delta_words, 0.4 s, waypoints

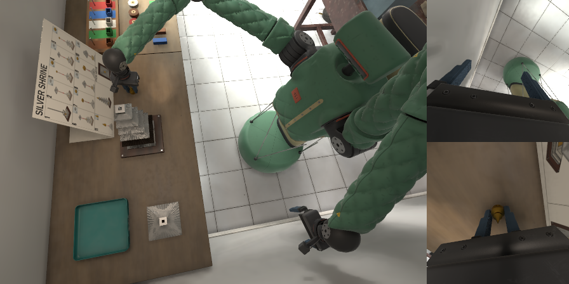R -329 861 530, 0 100 0, -100 0 2, 28. L 393 750 -81, 0 100 0, -38 0 93, 110. Base. Camera 880, 8 95 30, 100 -9 0

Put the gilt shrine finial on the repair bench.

R right 0 open 26 L right 0
